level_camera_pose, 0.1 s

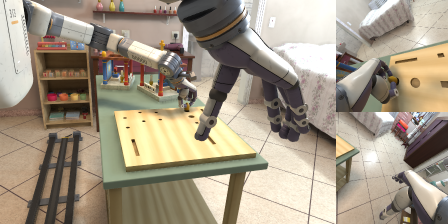R 109 152 325, 0 100 0, 97 0 26, 96, tips 15 -12 123, 21 106 124, 4 106 125, -13 107 122, -28 104 102. L 102 405 1055, 0 100 0, -70 1 -71, 9, tips 18 -30 107, 18 -62 108, 6 -44 65, -10 -42 58, -22 -41 53. Base. Camera 439, 2 38 93, 100 -5 0
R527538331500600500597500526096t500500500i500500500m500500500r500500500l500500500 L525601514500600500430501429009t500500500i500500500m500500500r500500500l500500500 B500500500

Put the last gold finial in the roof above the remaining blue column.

L525593519500600500430501429000t500497498i501506497
